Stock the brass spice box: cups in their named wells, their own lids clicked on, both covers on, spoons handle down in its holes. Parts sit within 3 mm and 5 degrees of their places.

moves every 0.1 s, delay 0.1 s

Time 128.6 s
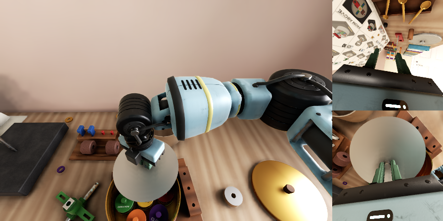C544 R484603302500600500587500450018e561540307 L298596317421555527468499405046e353543232 E500544

B459502499
B473501499
hold
hold
hold
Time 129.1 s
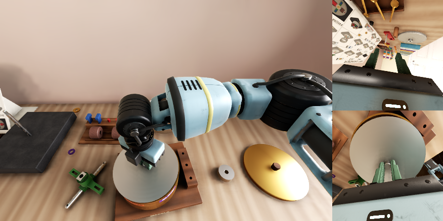C543 R484602303500600501587500450018e561541306 L298595318421555527467500405046e353544231 E500544

hold
hold
hold
hold
hold
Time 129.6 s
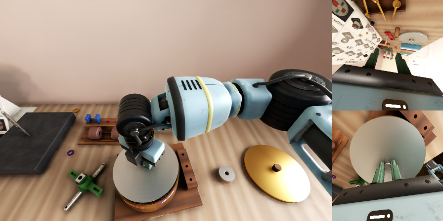C544 R484602302500600501587500450018e561541305 L298595317421555527467499405046e353544230 E500544

hold
hold
hold
hold
hold
R500507500
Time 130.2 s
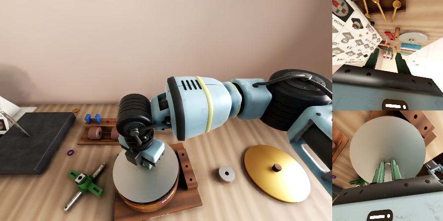C544 R484602302500600501587500450018e561541305 L298595317421555527467499405046e353544230 E500544

R500513501
R500513501
R500509500
R500505499
hold
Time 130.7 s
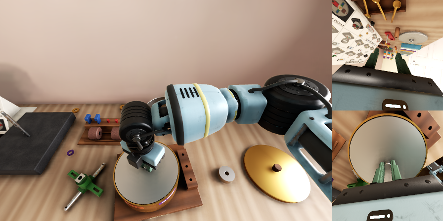C544 R484608303500600501587500450018e561544305 L298595317421555527467499405046e353544230 E500544

hold
R500505500 L500509500
R500511500 L500519500
R500512500 L500532500
R500508500 L500543500
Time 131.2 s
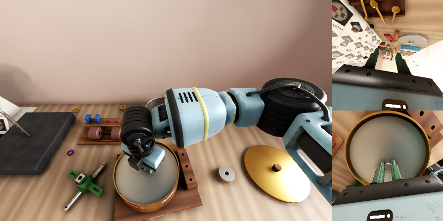C544 R484611303500600501587500450018e561545305 L298601317421555527467499405046e353544231 E500544

L500547499
R500501500501500500514 L500544499
L501534499
R500501500500500500500 L501521500
R500500500 L500509500
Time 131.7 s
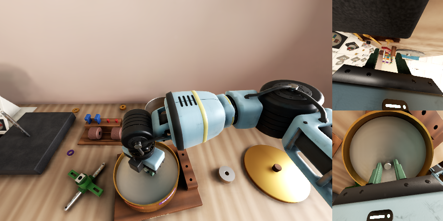C544 R484613303500600501587500450032e561546305 L298623317421555527468499405046e355546243 E500544

R500498500 L500503500
R500490500
R502483500
R513481501
R527484502500500500506
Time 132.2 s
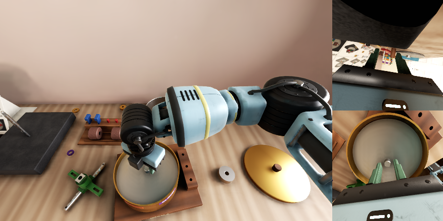C544 R485608303500600501587500450032e561544305 L298624317421555527467499405046e356546243 E500544

R541489503
R550494504
R554497504
R555498503
R554499503e552495482
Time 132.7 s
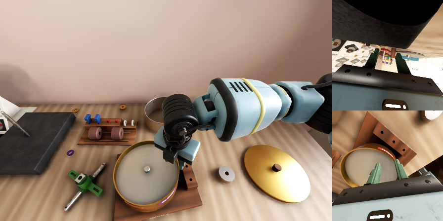C544 R513603304500600502587501450038e590541300 L298624317421555527467499405046e356546243 E500544

R554500504e551495478 Le500503497
R554500504e550498474
R554501504e548500471
R554500504e546499467
R554500503e543499464
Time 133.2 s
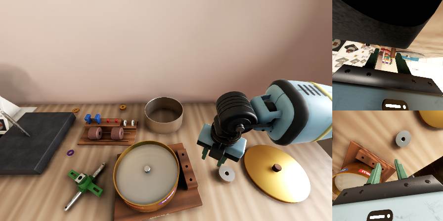C544 R539604306500600501587501450038e612539289 L298624317421555527468499405046e355547242 E500544

R555500503e538499462
R554501503
R554499504
R554500504499500500500
R554501504
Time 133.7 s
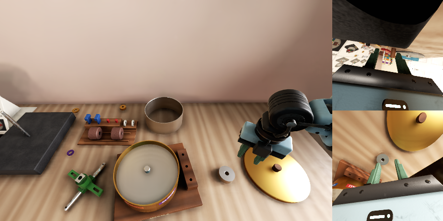C544 R569603308500600501587501450038e632540267 L298624317421555527467499405046e355547242 E500544

R554503504
R554507504
R552513504
R544523503
R534531502
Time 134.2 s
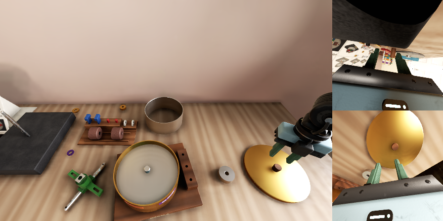C544 R598608310499600501587501450038e642542248 L298624317421555527467499405046e355547243 E500544

R520529502e501501497
R508521501e500501500
R501510501e499503502
Re500502500
R500500500
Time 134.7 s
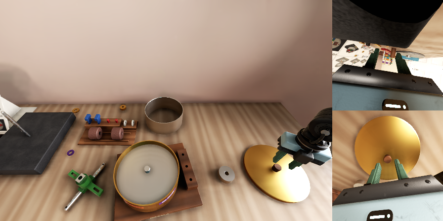C544 R605619310500600501587501450038e643544245 L298624317421555527467499405046e355547243 E500544

hold
hold
hold
R500506500 L495503502500500500476
R500513500 L489506504
R500520500 L483510507500499500500
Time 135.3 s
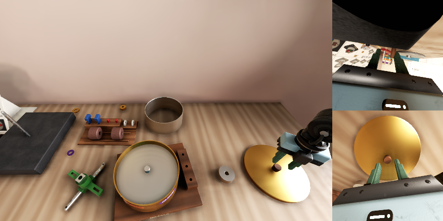C543 R605622310500600501587501450038e642545246 L296625318421555527468499405024e356548245 E500544

R500523501 L481512507
R500519500 L485510506
R500512500500501499477 L490506503500500500478
R500506500
R500502500500499500500 L499501500
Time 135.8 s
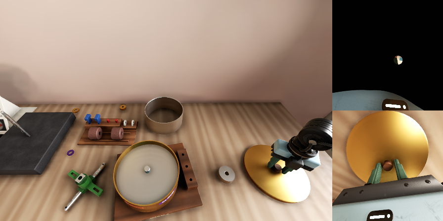C544 R605630311500600501586500449029e642547248 L289629320421555526468499405007e359551252 E500544

hold
R500500500
R499495500
R499488500 L500500500
R497474500 L500497500
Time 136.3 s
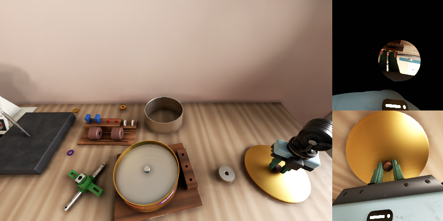C544 R605628310500600500587500450026e642547247 L289629320421555526468499405006e358551252 E500544

R494461500 L500490500
R486453500e502487497 L501477500
R478454498e499487504 L502465499500499499500
R468460498e496490512 L507457499499495496500
R459469498e493492520 L513453499498491493500
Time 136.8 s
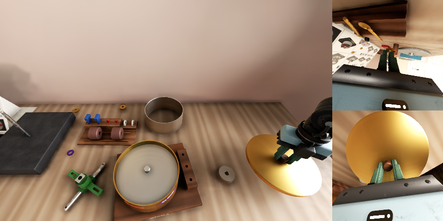C543 R595606310500600501587500450026e642541248 L290615320421557523471500404006e356546245 E500544

R453479497e489493528 L521458499498486490500
R450486497e486494532 L527465498498483487500
R449492497e482495535 L533474498498481486500
R447495497e479495537 L538480499499480485500
R447500496e473497540 L541488499500480485500
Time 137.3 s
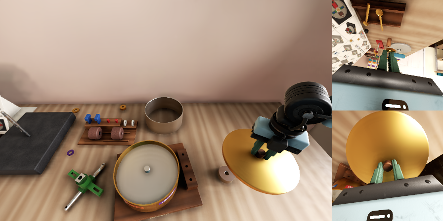C544 R571599308501600501587500450026e636539262 L304598320431572502498500400006e356542244 E500544

R448500497e471498539 L542493500501480485500
R447498497e467497538 L544496501503479485500
R447499496e464498537 L545500501503479485500
R448498497e460499535 L546502501504480486500
R448499497e458499532 L546503502506480486500
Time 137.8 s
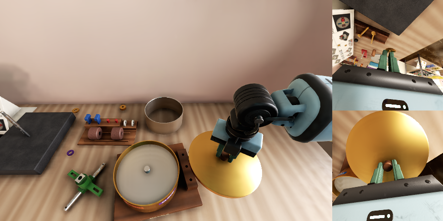C544 R543599306501600500587500450026e619537283 L327595319456589484534500406006e358538252 E500544

R448498496e455499529 L545502503507480487500
R447499496e453500526 L546502503507480487500
R447500496e451500523 L546503503508480487500
R448498497e451499519 L545501504510480488500
R448499496e450501515 L544502504511479489500
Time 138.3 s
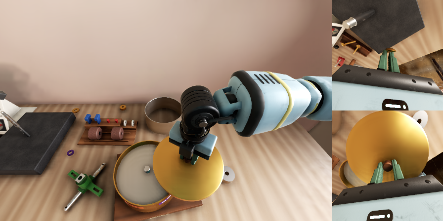C544 R511600304501600500587499450026e588537301 L354596321487598488569500427006e358538251 E500544

R448499497e450501511 L544500506511480490500
R450501497e451502508 L544500506512480491500
R454504497e455504505 L544502506512480491500
R467505497e467504502 L543500506513480492500
R480505498e481503500 L542499507514480493500
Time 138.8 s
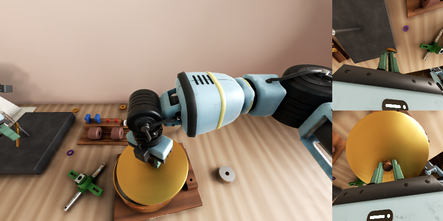C544 R486601303501600500587500450026e563538305 L378596324504600509591500458006e356539245 E500544

R492504500 L542500506514481495500
L541499507514481496500
L540499507515480497500
L540498507515480498500
L542498506515481499500
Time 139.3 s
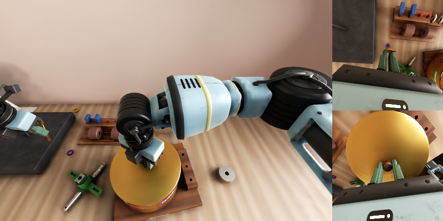C544 R484602303500600500587500450026e561539305 L398595327503594534599501490006e355540243 E500544

L543498506514482499500
L545499506512484500500
L545499505509488500500
L536499504505493500500
L523499502502497500500e513497524
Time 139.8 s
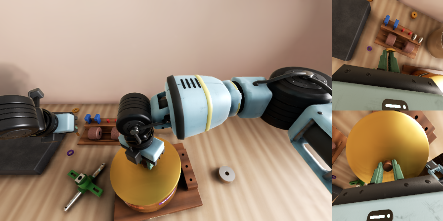C544 R484602303500600500587500450026e561539305 L422595330492585553599499517006e361541258 E500544

L511500500
L503500500
hold
L500500500
R500499499
R500502499
R501506499
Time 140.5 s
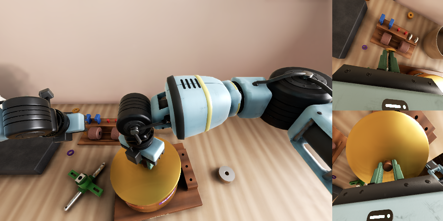C544 R484603303500600500587500450026e561539305 L426595330491584553598499518006e364541265 E500544

R501507499
R500506499500501501500
R500503500
R500500500500500500500
hold
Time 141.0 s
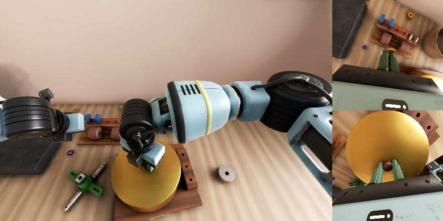C544 R484606303499600500586501449026e561542305 L426595330491584553598499518006e364541265 E500544

hold
R500502500
R501505500
hold
R500502500500500500513
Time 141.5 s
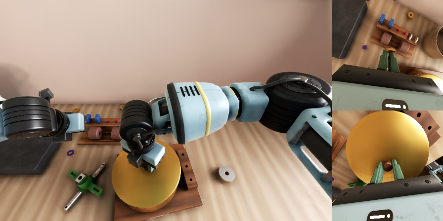C544 R484607303500600500586500450026e561542305 L426595330491584553598499518006e364541265 E500544

hold
R500502500
hold
R500499500
R500491500
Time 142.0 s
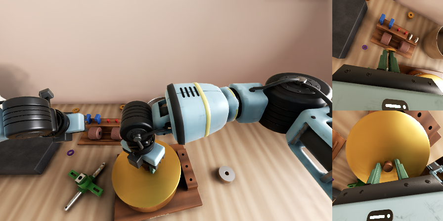C544 R484608303500600500586500450039e561542305 L426595330491584553598499518006e364541265 E500544

R501483501
R503482508499502501500
R504484516498504503500
R505486521496506505500
R505487521495508506507
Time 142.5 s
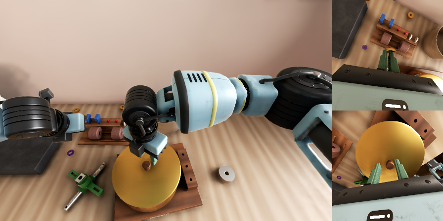C544 R486600307497600498584502446039e564539305 L426595330491584553598499518006e364541265 E500544

R504488521495510507500
R503489520495510508500
R504489520495510508500
R504489520496510508500 L501500500
R503489520497510508500 L506500501
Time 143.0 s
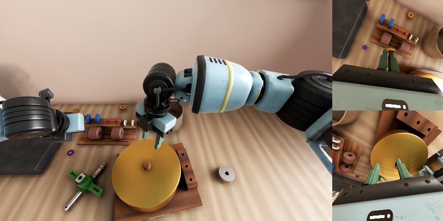C544 R488593318482598491573507432046e572541305 L426595330491584553598499518006e364541265 E500544

R503489521497510508500 L513500502
R504489521497510509500 L523500504
R504489521497511509500 L532500505
R504489521498511509500 L538500504
R503488522499511509500 L541500504e530497535
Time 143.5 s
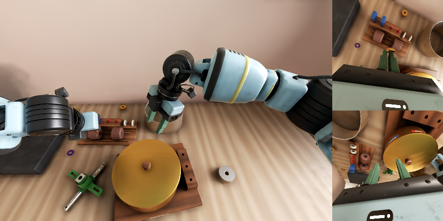C544 R490587330464593491556513418046e579543303 L437595332491584553598499518006e370541273 E500544

R503488522499511509500 L542500503
R504488522499511509500 L542499503
R504489522500511510500 L542500501
R504488522500511510500 L542499500e537499527
R504488522501511509500 L542500499e539498525
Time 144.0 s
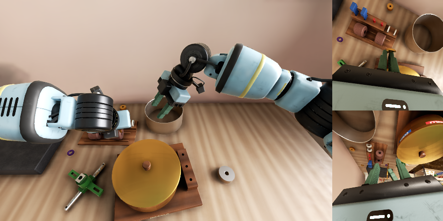C544 R492581342447585499535520409046e585545302 L460595333491584553598499518006e388541291 E500544

R504488523501511509500 L542500498e539500522
R504487525501511509500 L541499497e540501519
R506487526502510508500 L541500495e540501516
R505489522501507505500 L541500493
R504490516 L541500492
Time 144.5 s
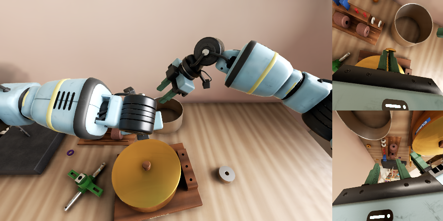C544 R495574355435575512513526404046e589546300 L483595331491584553598499519006e409541302 E500544

R501496508501501501500 L540500490
L539500488e541501507
R501500500500500500500 L539502486e541501505
L538505485e541504502
L535512486e538509500
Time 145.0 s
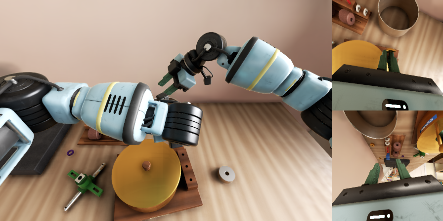C544 R495572358435575513511526404046e589546301 L504595324490584553598500518006e432542306 E500544

L531520488e534513498
L522527491e524516497
L513528495e515515497
L506523498
L502515499
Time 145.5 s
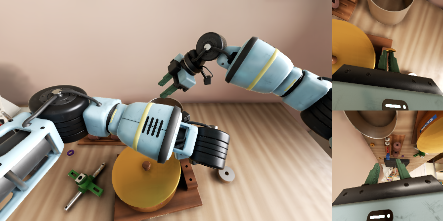C544 R495572358435575513511526404046e589546301 L517609319491584553598499519006e448550305 E500544

L500506500
hold
L500500500
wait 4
L500504500
L500509500
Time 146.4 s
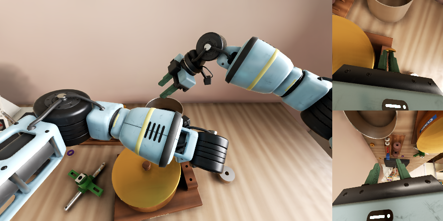C544 R495572358435575513511527404046e589546301 L517610319491584553598499518006e448551305 E500544

L500510500
L499507500500500501500
L499504500
hold
hold
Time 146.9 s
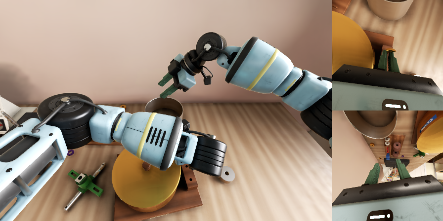C544 R495572358435575513511527404046e589546301 L517614319490584553598500518006e448554305 E500544

hold
L500508500
L500515500
L500515500
L500510500
L500506500
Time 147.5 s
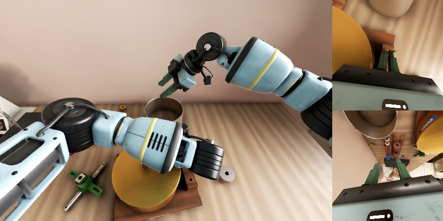C544 R495572358435575513511526404046e589546301 L517620319490584553598500518006e449556304 E500544

hold
hold
L500501500500500500510
hold
hold
hold
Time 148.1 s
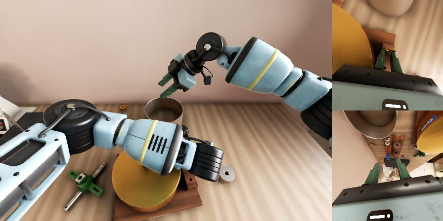C544 R495572358435575513511526404046e589546301 L517621319490584553598500518016e449557304 E500544

hold
hold
L500499499
L501497495
L502495489e504496500
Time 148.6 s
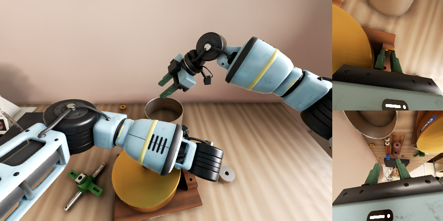C544 R495572358435575513511527404046e589546301 L517620319490584553598500518016e449557304 E500544

L504490482e507494500
L504483479499499500500
L500471486496498499500
L494463497493496498500e490476505
L486467505488492496500e480471506
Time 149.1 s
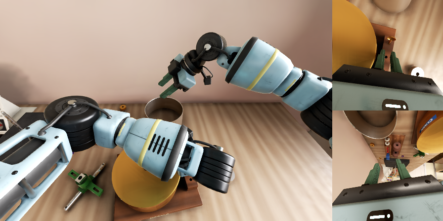C544 R495572358435575513511527404046e589546301 L518612311490586551598500520016e450554304 E500544

L482476507484490494500e472483504
L478485509483489492500
L476492510483488491530
L474497510483488490500
L475499510484488489500
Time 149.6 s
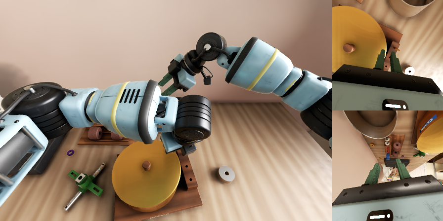C544 R495572358435575513511526404046e589546301 L507600316495598520592496540024e430549306 E500544

L474500509485488488500
L474500508486488487500
L473500506487488486500
R499500500 L473500503488488485500e456513484
R496500497 L473499501489487484500e455512480
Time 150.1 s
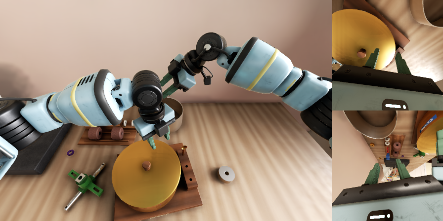C544 R495572358435575513511527404046e589546301 L494600320515599497580490559046e412556302 E500544

R493499493 L473499499490487483500
R488497489 L474498497491487483500
R483498485 L474498495491487483500
R479497482e494493502 L474497494493487482500
R477497480 L474498493494486481500
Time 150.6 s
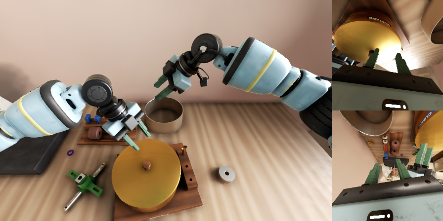C544 R490571353435575513511527404046e587545301 L479599319547587487558481579046e389563288 E500544

R479497481500499500500 L471500492495487482500
R483498484 L470502492497489485500
R488498490 L477506495498493490500
R493499493 L486508497499497495500
R498500498 L494506499
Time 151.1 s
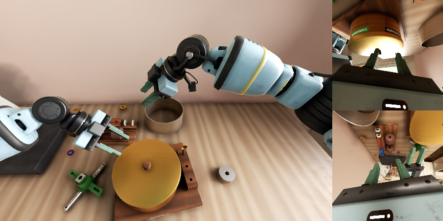C543 R480570344435575512512527404046e584543303 L464600315572569493532475591046e369567265 E500544

R500500500
hold
hold
hold
R500500500
B500502500
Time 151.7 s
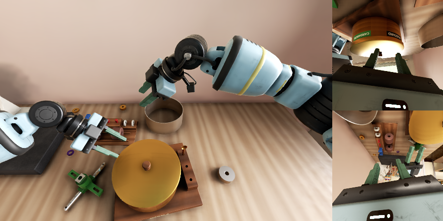C544 R479570344435575512512527404046e583542302 L463601315573568494532475591046e369567265 E500544

B500504500
B500506500
B499508500
B499510500
B499511500
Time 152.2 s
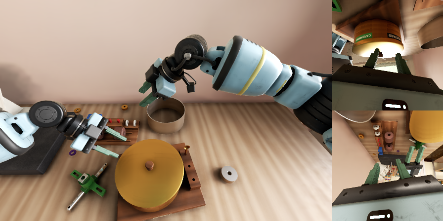C544 R479570344435575512512526404046e584542302 L463601315573568494532475591046e369567265 E500544

B499513500
B499515500
B498517500
B498519500
B498521500
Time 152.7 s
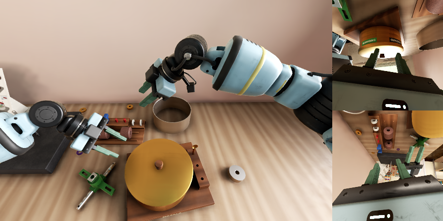C544 R479570344435575512512526404046e583542302 L463601315573569494532475591046e369567265 E500544

B498523500
B498524500
B498525500
B498527500
B497529500
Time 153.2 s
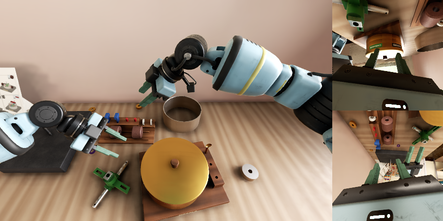C544 R479570344435575512512527404046e583542302 L463601315573569494532475591046e369567265 E500544

B497530501
B497531501
B497532500
B497534500
B497535500
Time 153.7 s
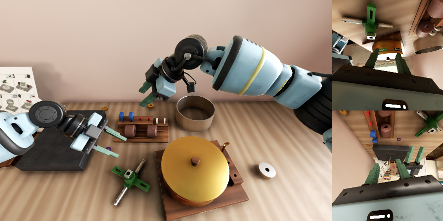C544 R479570344435575512512526404046e583542302 L463601315573569494532475591046e369567265 E500544

B497536500
B497536500
B497537500
B497538500
B496539500
